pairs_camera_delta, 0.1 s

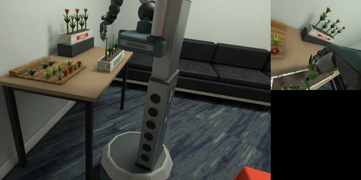R -248 -419 1449, -11 90 42, -60 -40 69, 5, tips 15 36 124, 24 55 125, 7 57 125. Base. Camera 1281, 11 -90 -43

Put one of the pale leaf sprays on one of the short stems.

position x=+35 y=-12 z=+15 rotation rx=-0.6 ry=+4.2 rz=+1.5 grip=-5 thumb thumb_x=+2 thumb_y=+8 thumb_z=-2 index index_x=-1 index_y=-4 index_z=-1 middle middle_x=+0 middle_y=-4 middle_z=-2 | base forward=+0 left=+0 turn_left=+0.0
